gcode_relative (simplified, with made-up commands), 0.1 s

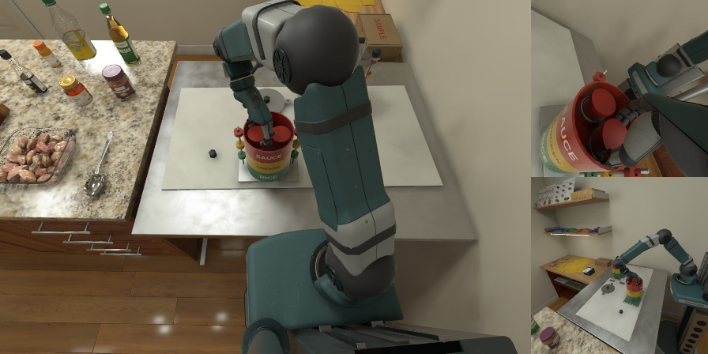R 449 155 190, -6 8 -100, -86 -50 2, 54, tips 15 11 125, 24 79 125, 6 80 126. Base. Head -4 62. Camera 3 168 764, 47 -3 -88, -7 -100 0

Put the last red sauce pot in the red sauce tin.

G91 G1 X0.0 Y0.0 Z0.0 A0.0 B0.0 C0.0 S58.0
M100 (thumb) 0.0 -2.2 0.2
M100 (index) 0.1 2.4 0.1
M100 (middle) 0.0 2.4 0.2
